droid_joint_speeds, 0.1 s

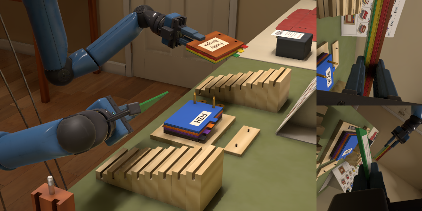R joints 17 -3 120 -101 99 -18, 433 -95 969, 22 95 -24, -63 32 71, 8. L joints 37 1 121 67 -75 -142, 538 312 1013, 87 -46 -18, 17 -7 98, 19. Torso joints 616. Base. Camera 711 -1056 1476, -19 88 -44, 98 21 -1

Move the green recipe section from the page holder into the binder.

[-0.54, 0.36, -0.37, -0.16, -0.32, 1.47, 1.00, 0.00, 0.00, 0.00, 0.00, 0.00, 0.00, 0.99, 0.000, 0.000, 0.000, 0.00]
